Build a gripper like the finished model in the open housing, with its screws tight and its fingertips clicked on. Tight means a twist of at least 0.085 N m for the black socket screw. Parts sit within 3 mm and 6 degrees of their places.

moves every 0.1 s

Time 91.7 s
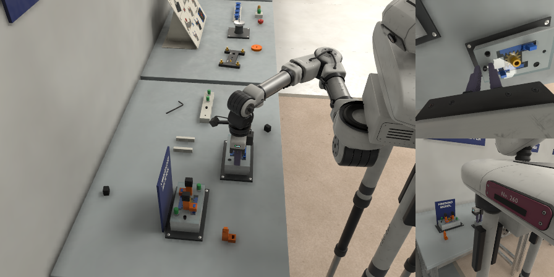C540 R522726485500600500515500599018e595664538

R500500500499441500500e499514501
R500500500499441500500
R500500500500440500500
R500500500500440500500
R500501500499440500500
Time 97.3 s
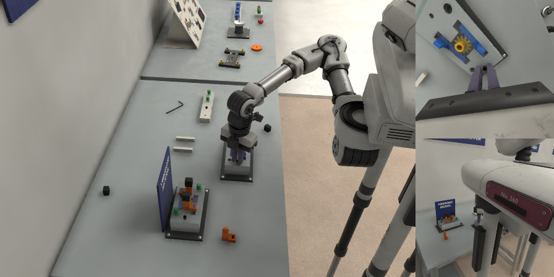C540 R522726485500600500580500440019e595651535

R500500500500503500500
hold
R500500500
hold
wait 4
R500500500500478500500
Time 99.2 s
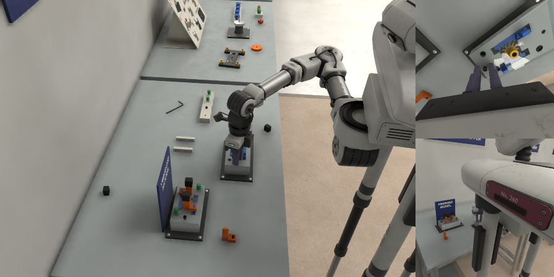C540 R522726485500600500546500589018e595662537

R500500500499444500500
R500500500499445500500
R501500500500445500500
R500500500500444500500e498512501
R500500500499444500500
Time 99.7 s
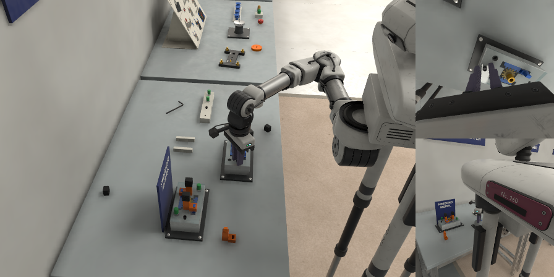C540 R522726485500600500444500583018e595668538

R500500500499444499500
R500500500500444500500
R500500500500444500500
R500500500500444500500
R500500500499444500500
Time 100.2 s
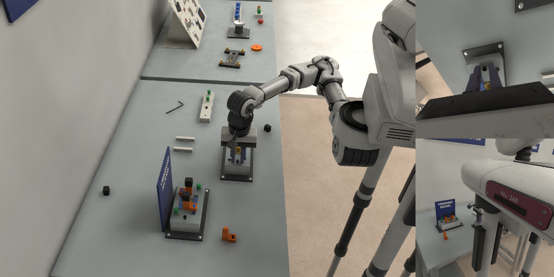C540 R522726485500600500400500509018e594672538

R500500500499444500500
R500500500500445499500e498511501
R500500500500445500500
R500500499500444500500
R500500500500447500500
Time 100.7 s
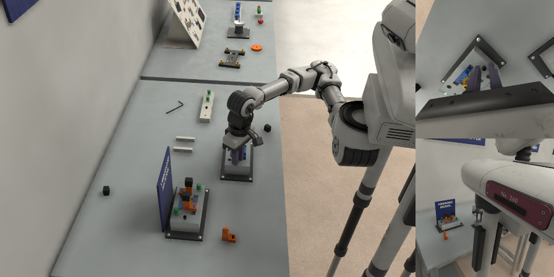C540 R522726485500600500444500417018e594676538

R500500500500466499500
R500501500500486499500
hold
R500500500500500500482
hold
hold
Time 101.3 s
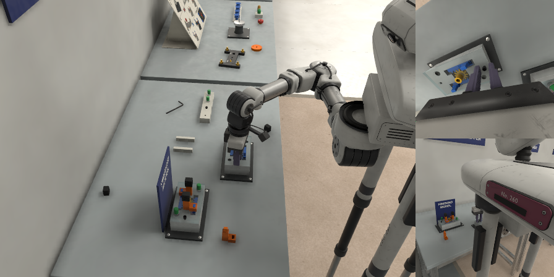C540 R522726485500600500472500404018e593676538

hold
hold
hold
R500500499500504500500
R500500499500522500500
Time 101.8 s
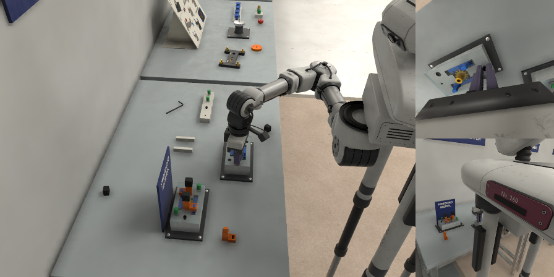C540 R522726485500600500468501405008e594676538

R500500499500542501500
R500500499500553501500
R500500499500556500500
R500500499500556500500
R500500499500556500500e501496500
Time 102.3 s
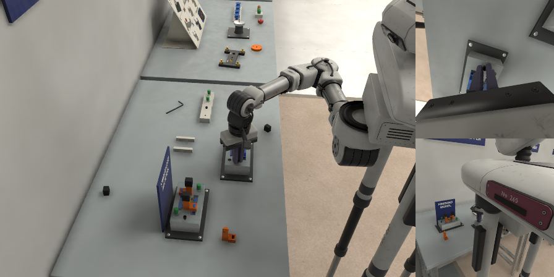C540 R522726485500600500405500468008e594673538

R500500499501556500500
R500500499501557500500
R499500499501557500500
R499500499500557501500
R499500499500556501500
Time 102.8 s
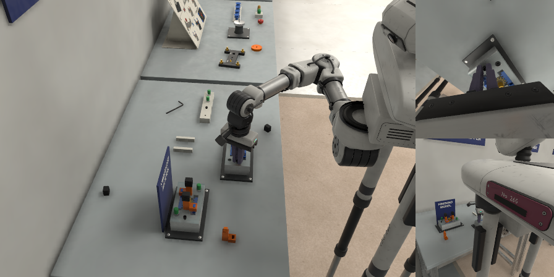C540 R522726485500600500421500561008e594669538

R499500499500556501500e501494499
R499500499500557501500
R499500500501557501500
R499500500501557501500
R499500500501556500500
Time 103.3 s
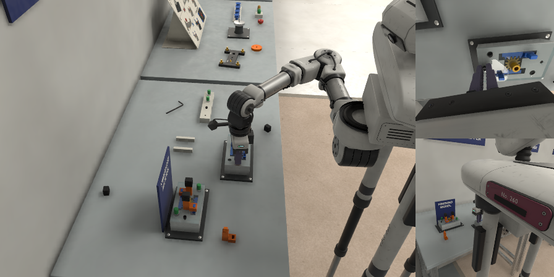C540 R522726485500600500506500600008e595665538

R499500500500556501500e500492498
R499500500500557501500
R499500500500557501500
R500500500501557500500
R500500499501557500500
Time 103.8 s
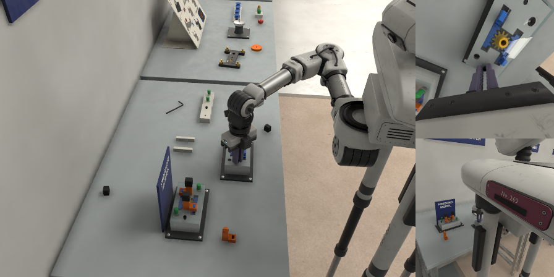C540 R522726485500600500586500551009e596659537

R500500499500556500500e499489497
R499500500500556500500
R499500500500556500500
R499500500500557500500e499489497
R499500500500553501515
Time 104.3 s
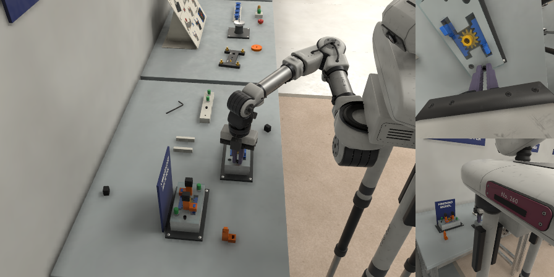C540 R522726484500600500590500457009e595653535

R499500501500535501509
hold
R499500501500503500500
hold
R500500500
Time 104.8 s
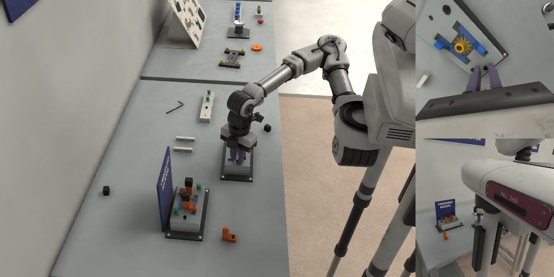C540 R522726485500600500579500439018e595651535

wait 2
R500496500
R500491500
R500483503500497500500
R498479507500493500540
R495480516500483500540
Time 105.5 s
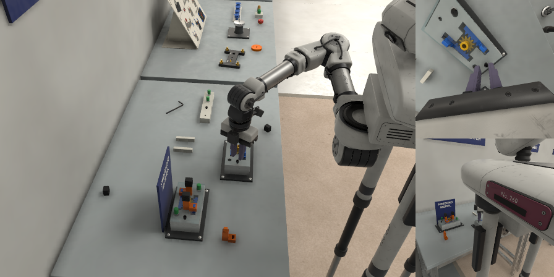C540 R522720486499600500582501443018e597649534

R492484526500472499540
R489491537500461499540e507518505
R486497544500454500540
R485501548499450500526
R485501549500449500500
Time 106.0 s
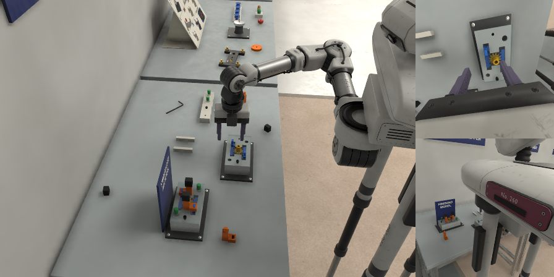C540 R516716504500600499600500506070e601657536

R485501549500449500500
R485502549500449500500
R485503548500448500500
R485504548501448500500
R485504548501448501500
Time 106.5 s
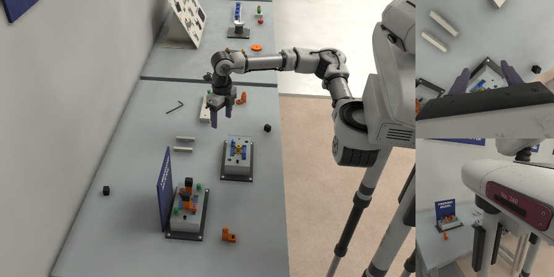C540 R509717529500600499558500582070e598664538

R485504549500449501500
R485505549500449500500
R484506548500449500500
R485507548501449500500
R485507548501449501500
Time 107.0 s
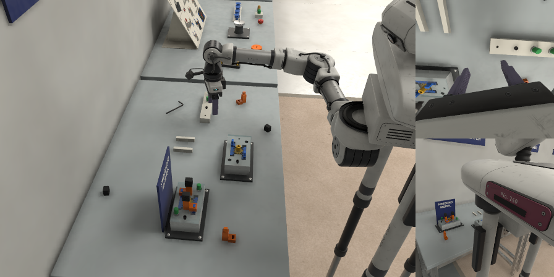C540 R501719554501600499473501596070e589668538

R486508545500452501500
R487510541500457500500
R490512530501468500500
R493513520501478500500
R496511510501489501500
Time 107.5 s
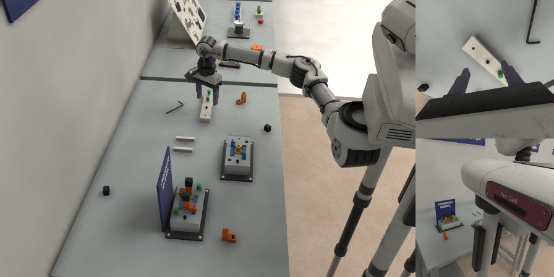C540 R496724571501600499422501562070e579672536

R497509504
hold
hold
hold
hold
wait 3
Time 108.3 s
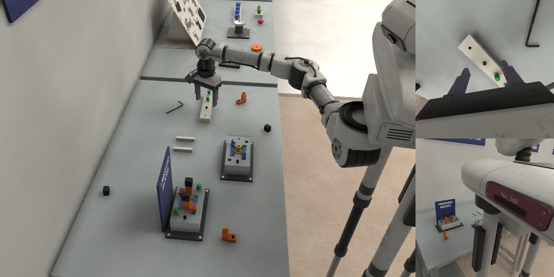C540 R496727572500600500418500557070e578673536

R500503500500500500470
R501506500500500500460
R501510500500500500460
R500512500500500500461
R500513500
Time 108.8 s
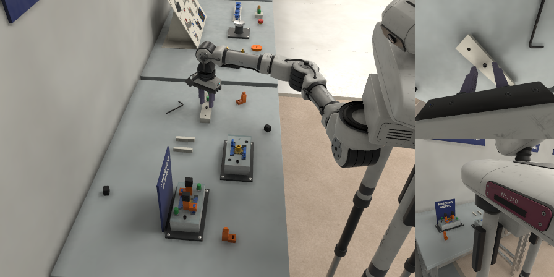C540 R496730572500600500418500557034e579674537

R500512500
R500508500
R500505500
hold
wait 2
R500501500500500499476
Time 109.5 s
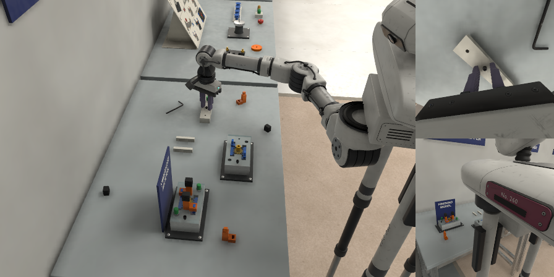C540 R496734572500600500418500557024e579676537

hold
hold
hold
hold
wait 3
R500497500
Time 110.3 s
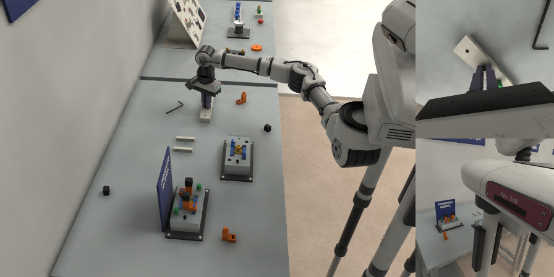C540 R496734572500600500418500557008e578676536

R500492500
R500483499500499500500
R502478497500497500500
R504478493500493500500
R506483489500489500500
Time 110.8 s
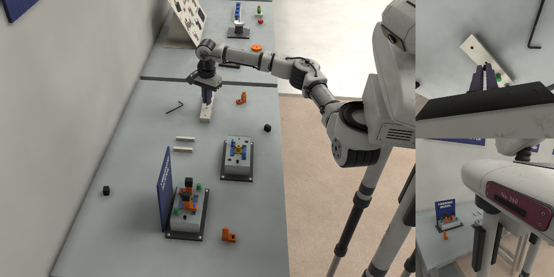C540 R496726571500600500416500554008e579672537

R508490485500485500500
R510495482499482500500
R510497480499480500500
R511497480500480500500
R511497480500481500500e517502502
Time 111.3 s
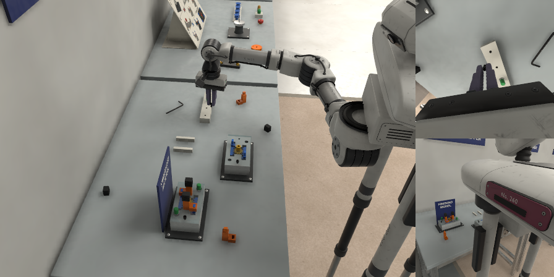C540 R501723562500600501403500525008e588670538

R511497481499481500500e514504502
R510498480499480499500
R510498480500480500500
R511498480500481500500
R511497480499481500500
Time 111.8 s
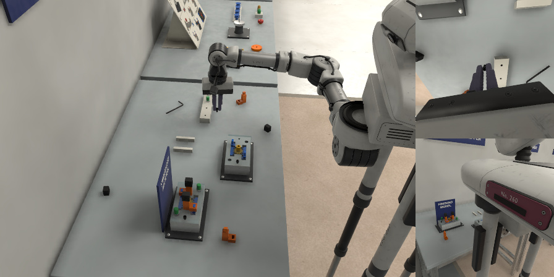C540 R506721552499600501400499491008e596671538

R511497480499480499500
R510497480500480500500
R510497481500481500500
R511497480500481500500
R511497480499480500500
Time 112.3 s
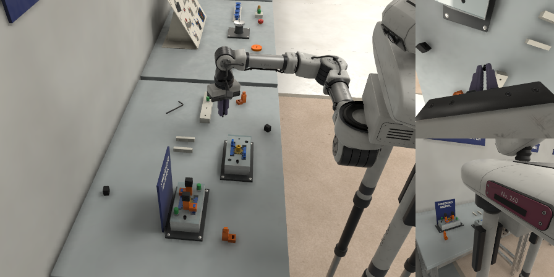C540 R512720542499600501409500458008e602671538

R511497480499480500500
R510498480499481500500
R510498480500481500500
R510497480500480500500
R511497480500480500500
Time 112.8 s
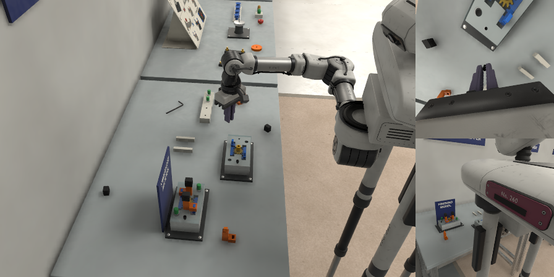C540 R517718532498600501429500429008e607671538

R511497480500480500500
R511497480500481500500
R511497480499481499500
R510498480499481499500
R509499482500481500500
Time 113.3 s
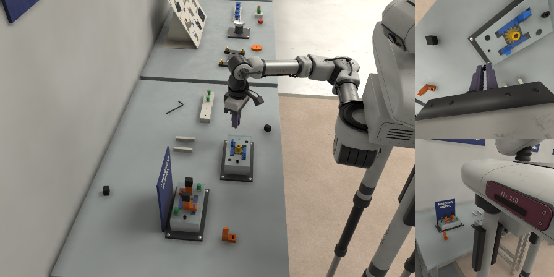C540 R523717521499600500457500410008e611671537

R509501484500483500500
R507506488499488500500
R505510491499492500500
R502510495
R500508499
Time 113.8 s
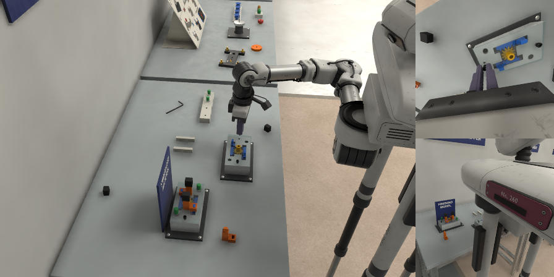C540 R526720516498600500476499403008e614674537

hold
R500502500
hold
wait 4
R499501500501500500500
R499503500
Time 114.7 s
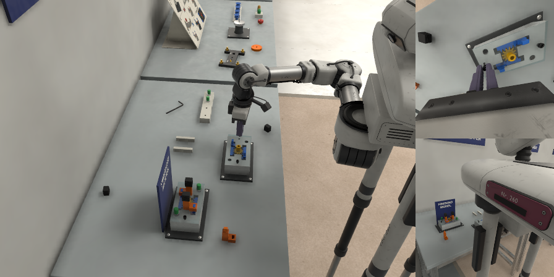C540 R525721516498600500476500403008e613674537

R499504500
R500504500
R500504501
R500505500
R500506500
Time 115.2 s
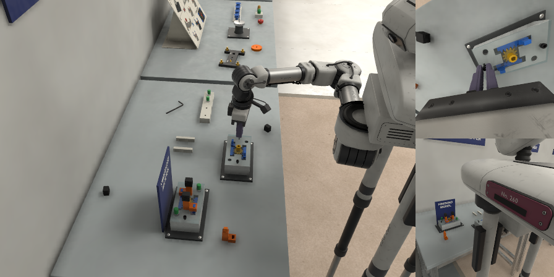C540 R525723516498600501476500403008e613675537

R500507500
hold
R500507500500500499500
hold
hold
R500502501
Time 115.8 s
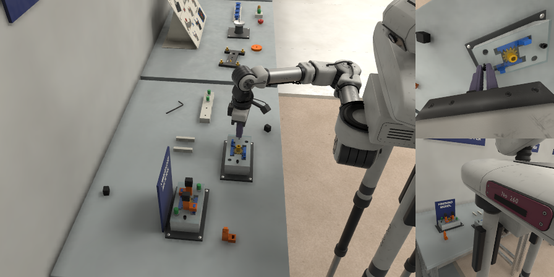C540 R525723516498600501476500403008e613675537

R500498501
R500497501
hold
R500501500
R500504500
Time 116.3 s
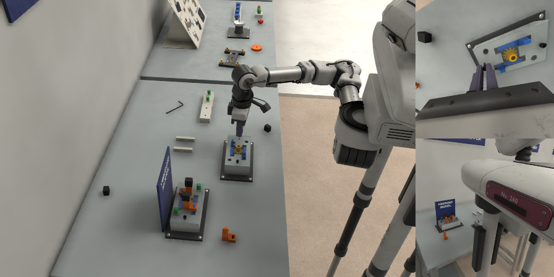C540 R525722516498600501476500403008e613674537

R500505500
R500504500
R500505500
R500505500
R500503500
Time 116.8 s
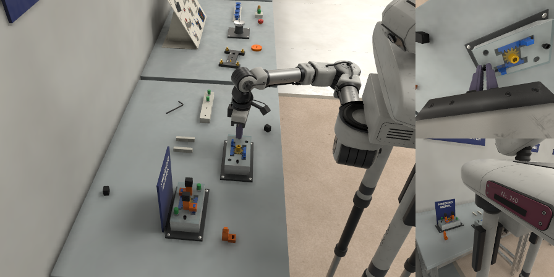C540 R525724516498600501476500403008e613675537

hold
hold
R500501500500522500500e499502500
R500501500500543500500
R500501500500555500500
R500501500499556501500
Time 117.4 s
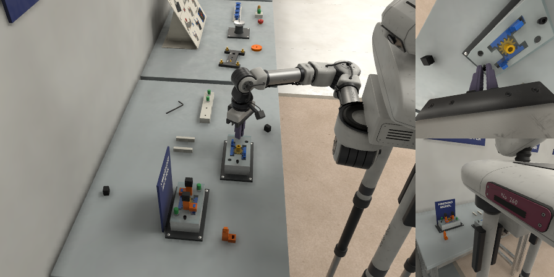C540 R525724516499600501434500425008e613675537

R500501500499556501500
R500501499500556501500e501500500
R500501499500556500500
R500501499499556500500
R500501499499556501500
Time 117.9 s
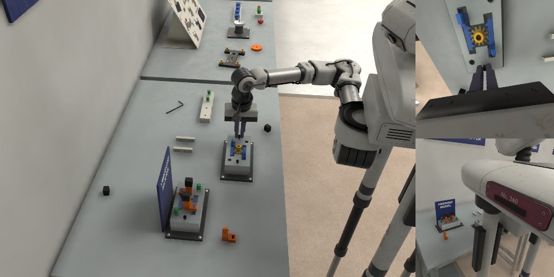C540 R525724516499600501400499503008e613673537

R500501499499556501500
R500501499499556501500
R499501499499556501500
R499501499500556501500
R499501499500556500500e499496500
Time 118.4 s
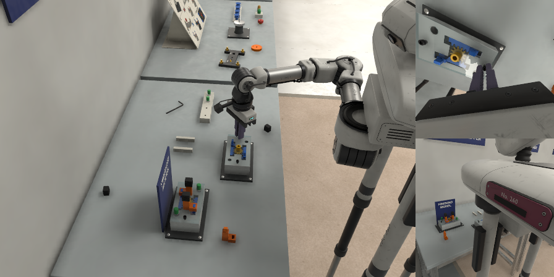C540 R525725516498600501447499585008e614670537

R499501500499556501500
R499501500499556501500
R499501500499556501500
R499501500500556501500
R499501500500556501500e501497500
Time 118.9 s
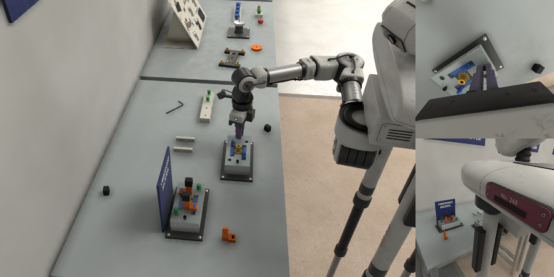C540 R525725516498600501549500587008e614667536

R499501500500556501500
R499501501499556501500
R499501501499556501500
R499501501499556501500
R499501501500556500500
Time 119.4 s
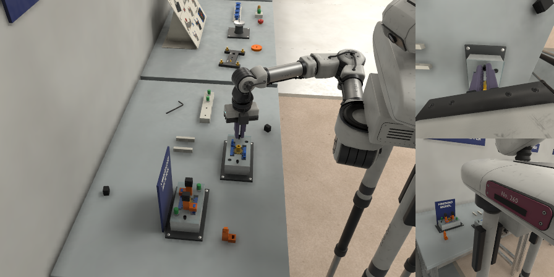C540 R525725516498600500600502508008e614664536

R499501501500556501500
R499501501500556501500
R500501501500556501500
R500501501500552500515e500494499
R500501501500534500510
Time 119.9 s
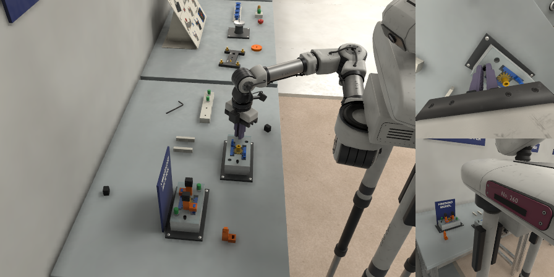C540 R525725516498600501563502423008e614659535

R500501501500514500500
hold
hold
R500499500500500501500
hold
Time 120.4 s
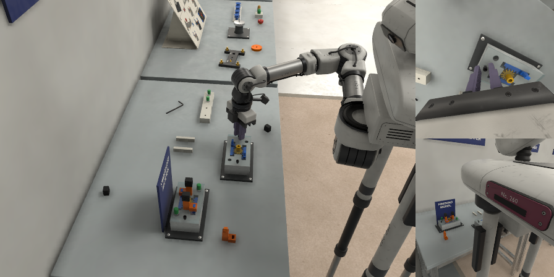C540 R525725516498600501553502415018e614659535

R500500500500500500500
hold
hold
hold
hold
R500501500500500499500
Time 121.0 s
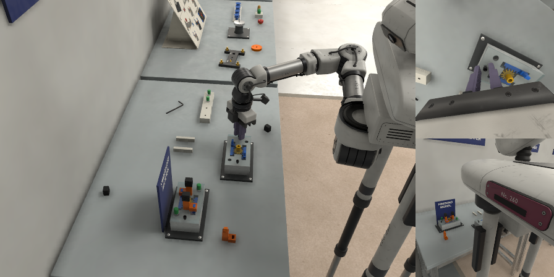C540 R525725516498600501553502415018e614659535

R500502500499496498500
R500502500499477499500
R500501500499456499500
R500500500500444500500
R499500500500441500500
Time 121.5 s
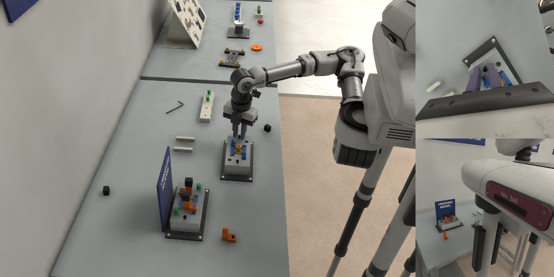C540 R525725516500600500587500451018e613661536

R500500500500440500500
R500500500499440500500e500513502
R500501499499441500500
R500501500500441500500
R500500500500441500500
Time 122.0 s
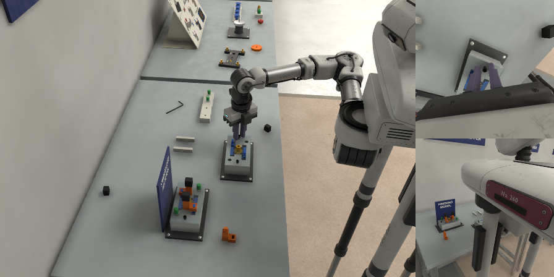C540 R525726516500600500580500559018e613666537

R500500500500441500500
R500500500499440500500
R500500500499440500500e500511501
R500500500500441500500
R500500500500441500500
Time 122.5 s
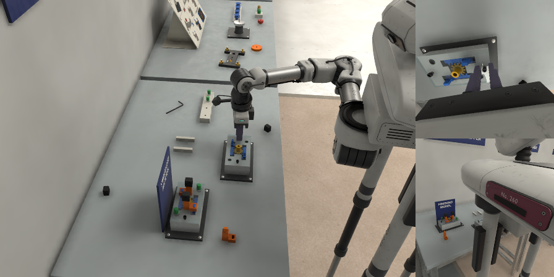C540 R525726516500600500500500600018e613670537

R500500500500441500500
R500500500499440500500
R500500499499440500500
R500500500499441500500
R500500500500441500500e497508500
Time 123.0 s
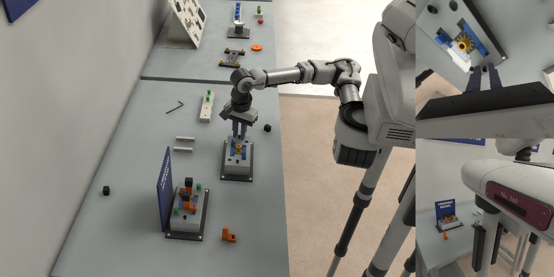C540 R525725516500600500409500542018e613672537

R500500500500441500500
R500501500500440500500
R500500500499441500500
R500500500499441499500
R500500500500441499500
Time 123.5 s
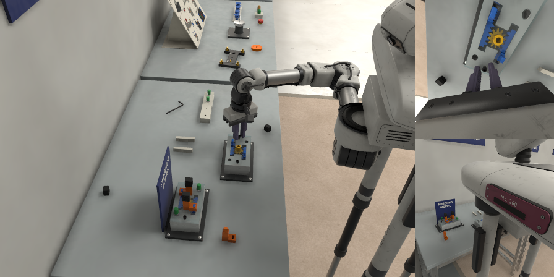C540 R525725516500600500418500443018e612676537

R500500500500440500500
R500500500499440500500
R500500500499441500500
R500500500500445500500
R500500500500464500500
